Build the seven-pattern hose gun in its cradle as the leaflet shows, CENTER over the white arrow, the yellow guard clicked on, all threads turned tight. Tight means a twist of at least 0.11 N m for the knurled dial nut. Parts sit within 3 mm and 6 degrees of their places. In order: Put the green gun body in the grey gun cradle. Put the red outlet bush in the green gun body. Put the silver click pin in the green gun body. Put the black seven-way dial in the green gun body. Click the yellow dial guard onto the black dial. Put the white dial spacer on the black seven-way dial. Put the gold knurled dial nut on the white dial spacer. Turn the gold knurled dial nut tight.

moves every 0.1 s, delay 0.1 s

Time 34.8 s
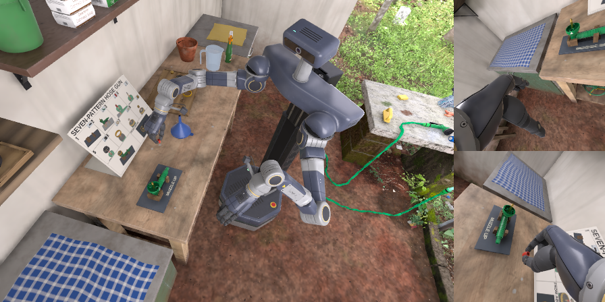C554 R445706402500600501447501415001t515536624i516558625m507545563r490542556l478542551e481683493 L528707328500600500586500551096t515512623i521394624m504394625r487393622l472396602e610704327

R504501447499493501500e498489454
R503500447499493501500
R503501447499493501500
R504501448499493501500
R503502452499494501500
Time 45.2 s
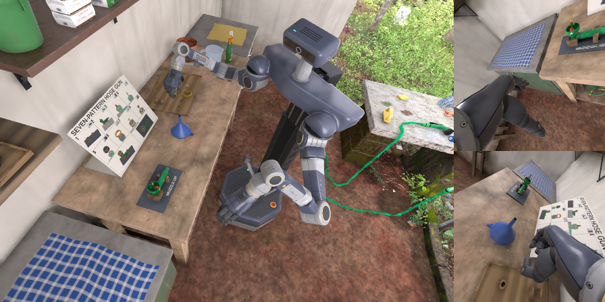C554 R452712492500600499467499406011t518528607i518565608m506544574r490540566l478539560e519702542 L528706328500600500586500551096t515512623i521394624m504394625r487393622l472396602e610704327

R504530544e520511504
R504530544e517509503
R503529543e514507502
R503528539e511505501
R503524525
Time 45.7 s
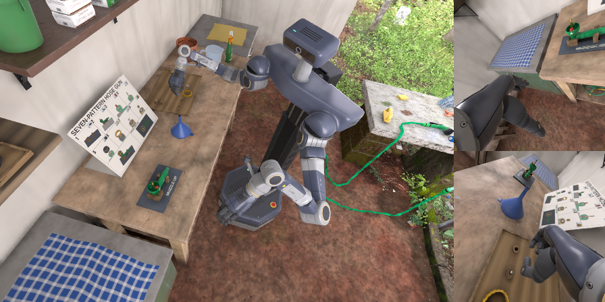C554 R453728514500600499467499406011t518528607i518565608m506544574r490540566l478539560e528707544 L528706328500600500586500551096t515512623i521394624m504394625r487393622l472396602e610704327

R502519511
R501510502
R501502500
hold
hold
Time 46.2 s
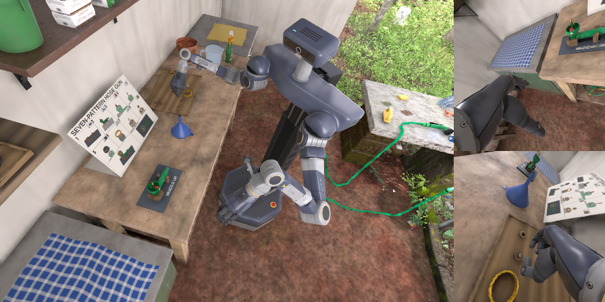C554 R453736522500600500467500406011t518528607i518565608m506544574r490540566l478539560e530709543 L528707328500600500586500551096t515512623i521394624m504394625r487393622l472396602e610703327

hold
hold
R501499498
hold
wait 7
R503507500
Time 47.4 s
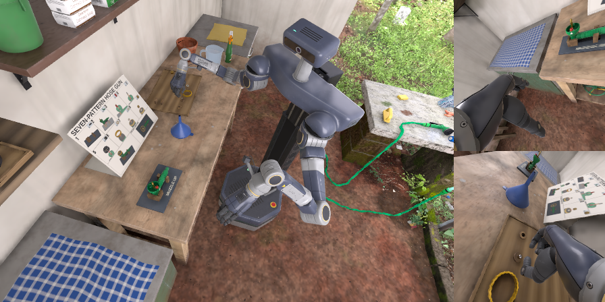C554 R453736521500600500467500406011t518528607i518565608m506544574r490540566l478539560e530709543 L528706328500600500586500551096t515512623i521394624m504394625r487393622l472396602e610703327

R504514500
R504514500
R502512501
R501512501
R501510500
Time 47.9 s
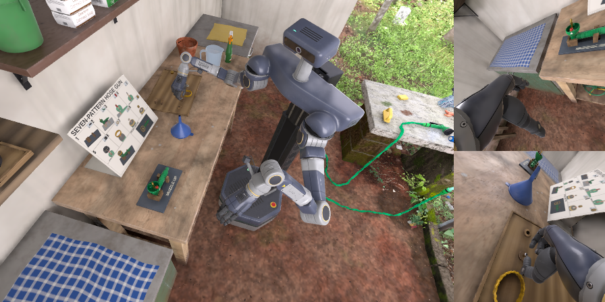C554 R454742521500600500467500406011t518528607i518565608m506544574r490540566l478539560e532712542 L528706328500600500586500551096t515512623i521394624m504394625r487393622l472396602e610703327

R502505499
hold
hold
Rt500505500i501495500
hold
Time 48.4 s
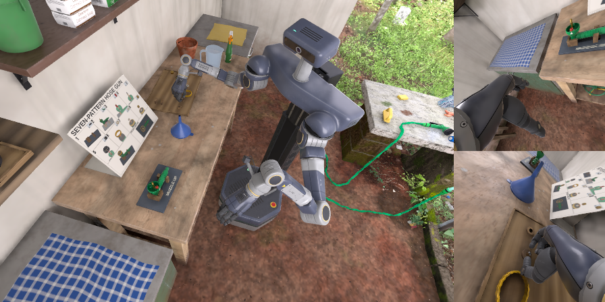C554 R454745521500600500467500406011t518528607i518565608m506544574r490540566l478539560e532714541 L528706328500600500586500551096t515512623i521394624m504394625r487393622l472396602e610703327

Ri500494500
Rt500502500i500494500
Ri500494500
Rt500502499i501494499
Rt500503499i501495499
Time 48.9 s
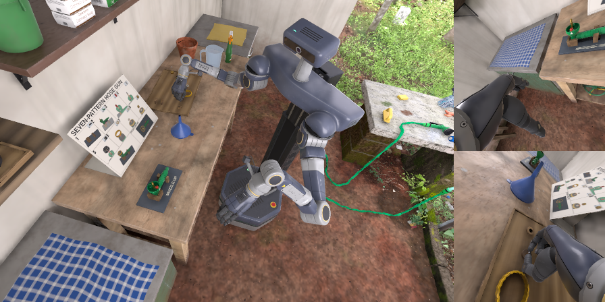C554 R454745521500600500467500406001t518534607i519555609m506544574r490540566l478539560e532714541 L528706328500600500586500551096t515512623i521394624m504394625r487393622l472396602e610703327

Rt500502500i500499500
Rt500501499i500498499r500500499l500500499
Rt500503498i501496497m500500497r500500497l501500497
Rt500504497i501494496
Rt500505497i501493496m500500497r500500497l501501497
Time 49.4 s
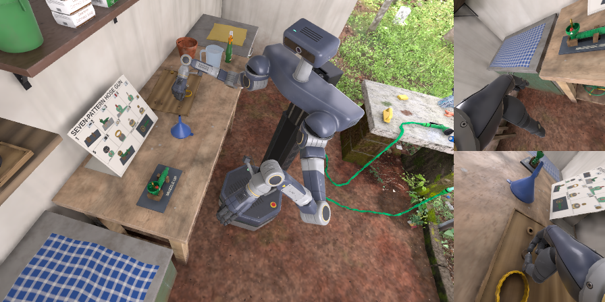C554 R454745521500600500467500406000t518535606i519554608m507544572r490540564l479539558e532714541 L528706328500600500586500551096t515512623i521394624m504394625r487393622l472396602e610704327

R501500500t500505498i501494497m500500497r500500497l501501497
Rt500503499i501496498m500500497r500500497
Rm500500497r500501497l500500498
R501498501m500500497l500501499
R501488500r500501499
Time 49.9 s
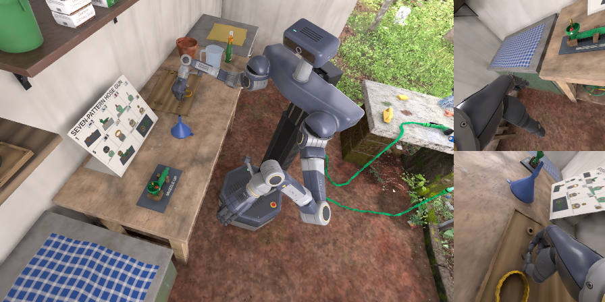C554 R454745521500600500467500406000t518535606i519553608m507544567r490541559l479540554e532713541 L528706328500600500586500551096t515512623i521394624m504394625r487393622l472396602e610704327

R501476498e496489507
R500469488e494488507
R498466477500501500500e491490503
R497465466e487492500
R496466460500501500500e484491499
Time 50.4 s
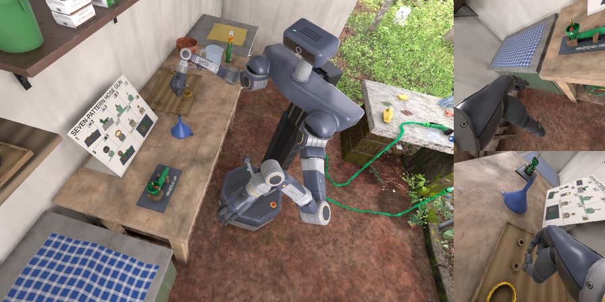C554 R453731514500600500466500406000t518535606i519553608m507544566r490541559l479541554e530709543 L528706328500600500586500551096t515512623i521394624m504394625r487393622l472396602e610703327

R496466458500502500500e481489499
R496466458
R496466458499502500500
R496467457
R496473455500501500500
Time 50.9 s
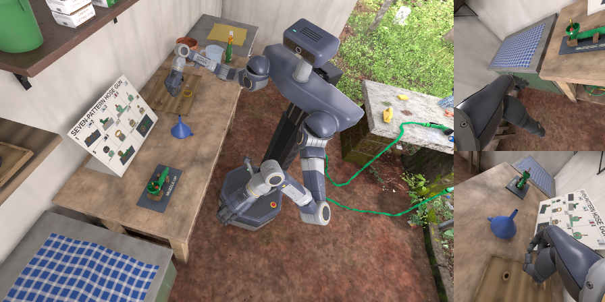C554 R451712490500600500463500407000t518535606i519553608m507544566r490541559l479541554e519703541 L528706328500600500586500551096t515512623i521394624m504394625r487393622l472396602e610704327

R496479453500502500500e474485490
R495486451e475487487
R495493449499501501500e475492482
R495497448499502501500e475494479
R495499447t501503499e474493476
